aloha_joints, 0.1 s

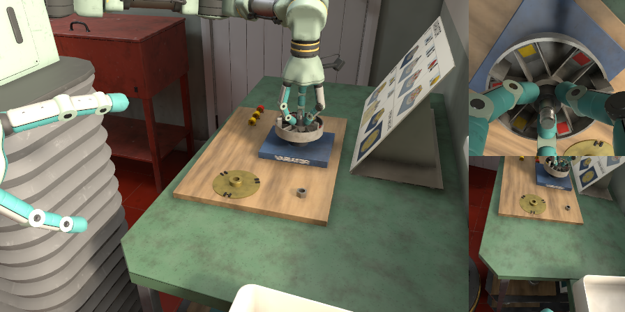R joints 35 57 -9 120 -92 89 -136, 422 -199 1115, 19 88 -45, 94 -29 -18, 142, tips 0 -82 147, 71 41 147, -71 41 147. L joints 78 47 -77 79 -135 112 -25, 565 347 920, 0 0 -100, 94 -33 1, 19, tips 0 17 146, 14 -8 147, -16 -10 146. Torso joints 382. Base. Camera 719 -473 1323, -31 79 -52, 94 35 -3
[1.353, 0.820, -1.346, 1.373, -2.363, 1.947, -0.441, 0.13, 0.000, 0.017, 0.146, 0.014, -0.008, 0.147, -0.016, -0.010, 0.146, 0.610, 0.995, -0.160, 2.086, -1.602, 1.547, -2.377, 1.00, 0.000, -0.082, 0.147, 0.071, 0.041, 0.147, -0.071, 0.041, 0.147, 0.382, 0.000, 0.000, 0.000]

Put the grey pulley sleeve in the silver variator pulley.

[1.372, 0.823, -1.351, 1.375, -2.360, 1.963, -0.453, 0.16, 0.000, 0.019, 0.146, 0.016, -0.010, 0.146, -0.018, -0.011, 0.146, 0.610, 0.995, -0.160, 2.087, -1.602, 1.547, -2.377, 1.00, 0.000, -0.082, 0.147, 0.071, 0.041, 0.147, -0.071, 0.041, 0.147, 0.382, 0.000, 0.000, 0.000]
